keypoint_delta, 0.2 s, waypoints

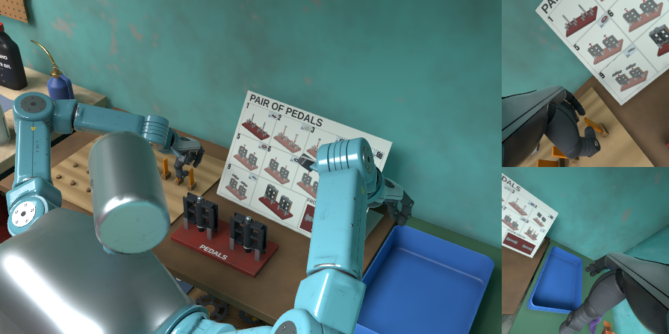R 220 706 757, 0 100 0, 83 0 56, 96, tips 15 -12 123, 21 106 124, 4 106 125. L -155 1000 1294, 2 100 4, -53 4 -85, 16, tips 17 -25 107, 17 -69 108, 6 -43 74. Base. Camera 1067, 1 60 80, 100 -1 0

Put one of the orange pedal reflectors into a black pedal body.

R500500500t500500500 L500505500500501500500501500t500500500i500499500m500500500
